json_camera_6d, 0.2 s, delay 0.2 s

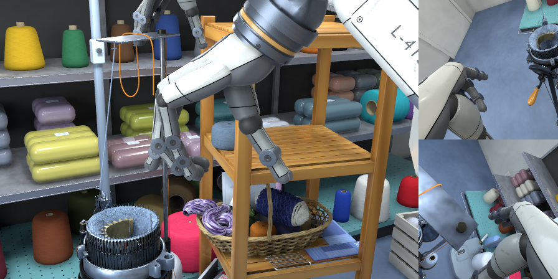R -68 -171 812, -1 95 32, -95 -11 29, 96, tips 15 -12 123, 21 106 124, 4 106 125, -13 107 122, -28 104 102. L -5 29 462, -1 95 32, 95 11 -29, 91, tips 13 30 114, 21 -106 124, 5 -46 110, -12 -45 112, -23 -46 108. Camera 1188, 1 -95 -32
{"right": {"position": [-0.068, -0.171, 0.812], "rotation": [-0.311, 0.296, -0.903, -0.950, -0.109, 0.292], "gripper": 0.096, "thumb": [0.015, -0.012, 0.123], "index": [0.021, 0.106, 0.124], "middle": [0.004, 0.106, 0.125], "ring": [-0.013, 0.107, 0.122], "little": [-0.028, 0.104, 0.102]}, "left": {"position": [-0.005, 0.029, 0.462], "rotation": [0.312, -0.297, 0.903, 0.950, 0.110, -0.292], "gripper": 0.091, "thumb": [0.013, 0.030, 0.114], "index": [0.021, -0.106, 0.124], "middle": [0.005, -0.046, 0.110], "ring": [-0.012, -0.045, 0.112], "little": [-0.023, -0.046, 0.108]}}

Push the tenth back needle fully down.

{"right": {"position": [-0.068, -0.171, 0.812], "rotation": [-0.311, 0.296, -0.903, -0.950, -0.109, 0.292], "gripper": 0.096, "thumb": [0.015, -0.012, 0.123], "index": [0.021, 0.106, 0.124], "middle": [0.004, 0.106, 0.125], "ring": [-0.013, 0.107, 0.122], "little": [-0.028, 0.104, 0.102]}, "left": {"position": [-0.022, 0.044, 0.536], "rotation": [0.273, -0.297, 0.915, 0.962, 0.103, -0.253], "gripper": 0.085, "thumb": [0.013, 0.031, 0.114], "index": [0.021, -0.106, 0.124], "middle": [0.005, -0.031, 0.094], "ring": [-0.009, -0.029, 0.098], "little": [-0.019, -0.037, 0.102]}}
